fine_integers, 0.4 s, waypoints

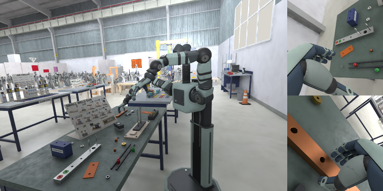R 475 -612 23, 0 0 -100, 77 -64 0, 45, tips 13 11 104, 18 69 105, 3 69 105, -10 70 102. L 522 193 340, 0 0 -100, -100 0 0, 81, tips 13 10 103, 18 -89 104, 3 -89 105, -11 -90 102. Base. Camera 822 1005 518, -35 -92 -19, -93 37 -6
47499,-61205,2341,-28455,-13270,-69,4530,1288,1069,10419,1785,6866,10516,342,6853,10529,-1046,6954,10217,52249,19261,33967,22213,-22211,-32,8060,1259,1028,10332,1776,-8899,10427,337,-8949,10526,-1057,-9013,10209,0,0,0

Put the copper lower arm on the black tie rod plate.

47488,-61246,1371,-28468,-13265,-110,3478,1288,1569,10419,1785,6366,10516,341,6353,10529,-1046,6454,10217,52232,19266,33974,22212,-22208,-30,8060,1259,1028,10332,1776,-8899,10427,337,-8949,10526,-1057,-9013,10209,-4,12,0
